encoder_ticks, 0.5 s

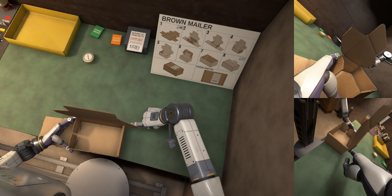R joints 15 56 -35 102 82 -72 -72, 395 -281 977, 1 -13 -99, -10 99 -13, 0, tips 27 83 88, 26 143 97, 5 40 64, -10 38 58, -21 38 55. L joints -29 16 -17 87 139 -43 -58, 281 40 932, 7 -100 -7, -100 -6 -4, 96, tips -18 21 111, 26 -135 106, 4 -130 120, -15 -127 112, -35 -123 86. Torso joints 926. Base. Camera 208 -292 1871, 32 7 -94, 25 -97 1
2218,2683,1647,3213,2984,1228,1224,0,27,83,88,26,143,97,5,40,64,-10,38,58,-21,38,55,1721,2226,1849,3036,3631,1560,1392,96,-18,21,111,26,-135,106,4,-130,120,-15,-127,112,-35,-123,86,926,0,0,2048

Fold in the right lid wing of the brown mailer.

2124,2740,1683,3291,2978,1326,1318,0,27,83,88,31,145,94,5,40,65,-10,37,59,-20,37,55,1728,2228,1845,3019,3639,1554,1411,96,-19,21,110,25,-133,108,4,-135,116,-15,-128,113,-42,-124,83,925,0,0,2048
